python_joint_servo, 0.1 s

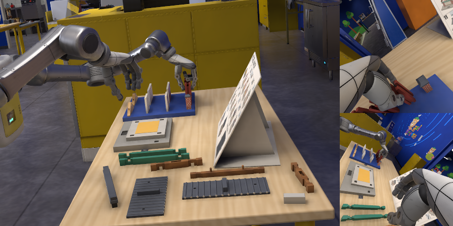R joints 43 89 -12 119 116 -60 -9, 556 -309 240, 16 23 -96, 55 79 28, 40, tips 14 23 134, 25 79 135, 6 79 136, -11 80 131. L joints 55 54 -33 93 54 -81 34, 762 341 81, 0 0 -100, -100 7 0, 9, tips 16 -33 134, 17 -69 136, 7 -47 80, -11 -44 71. Torso joints 526. Base. Camera 678 -1637 536, 0 96 -27, 99 -3 -11
right.servo_j([0.752, 1.546, -0.211, 2.082, 2.022, -1.054, -0.161])
right.gripper.move(0.040)
right.move_thumb(0.014, 0.023, 0.134)
right.move_index(0.025, 0.079, 0.135)
right.move_middle(0.006, 0.079, 0.136)
right.move_ring(-0.011, 0.080, 0.131)
left.servo_j([0.955, 0.942, -0.574, 1.626, 0.934, -1.406, 0.593])
left.gripper.move(0.009)
left.move_thumb(0.016, -0.033, 0.134)
left.move_index(0.017, -0.069, 0.136)
left.move_middle(0.007, -0.047, 0.080)
left.move_ring(-0.011, -0.044, 0.071)
torso.move(0.526)
base.move(0.000, 0.000, 0.000)

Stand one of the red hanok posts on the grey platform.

right.move_thumb(0.014, 0.023, 0.135)
left.servo_j([0.969, 0.945, -0.569, 1.626, 0.944, -1.421, 0.592])
left.gripper.move(0.006)
left.move_thumb(0.016, -0.034, 0.134)
left.move_index(0.017, -0.068, 0.136)
left.move_ring(-0.011, -0.043, 0.071)
